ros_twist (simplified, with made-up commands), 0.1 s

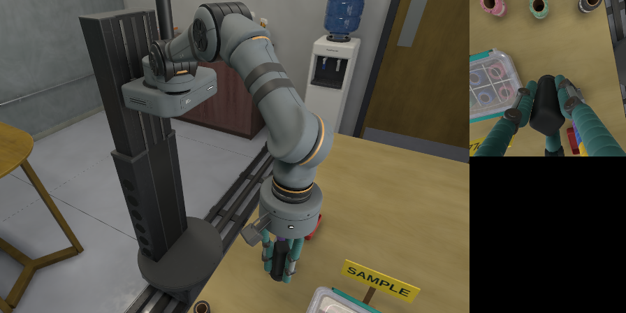R 600 -341 158, 1 -1 -100, -93 -37 -1, 33. Camera 675 -680 654, -39 73 -57, 88 47 0

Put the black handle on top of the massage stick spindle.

twist: {linear: {x: -0.009, y: 0.028, z: 0.223}, angular: {x: 0.03, y: 0.07, z: 0.19}}
gripper: {position: 0.028}
